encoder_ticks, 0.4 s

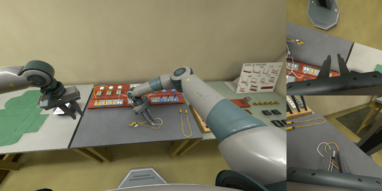R joints 82 2 -122 74 -68 97 -156, 478 -96 28, -51 -50 -70, -70 72 0, 26. L joints 102 66 -99 134 -85 88 -88, 435 321 242, 0 0 -100, -42 91 0, 26. Torso joints 758. Base. Camera 136 -3 683, 68 -5 -73, -8 -100 0
2984,2075,656,2887,1269,3155,272,26,3208,2799,924,3574,1075,3050,1052,26,758,0,0,2048

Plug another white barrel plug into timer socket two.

2976,2073,653,2879,1263,3150,269,26,3208,2800,924,3574,1075,3050,1052,26,758,0,0,2048
